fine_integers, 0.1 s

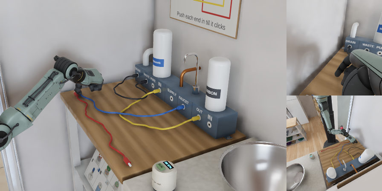R 415 468 887, -18 51 -84, 85 51 13, 42, tips 19 14 144, 19 99 145, 8 52 90, -14 49 79. Base. Camera 568 -889 1465, 6 91 -41, 100 -7 0
41455,46799,88670,-12740,-23488,-5271,4248,1948,1402,14444,1931,9897,14497,816,5222,8968,-1357,4851,7948,0,0,0

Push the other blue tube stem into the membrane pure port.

42328,47271,87929,-12762,-23481,-5332,4275,1954,1390,14444,1933,9900,14501,817,5258,8912,-1356,4849,7921,12,0,3
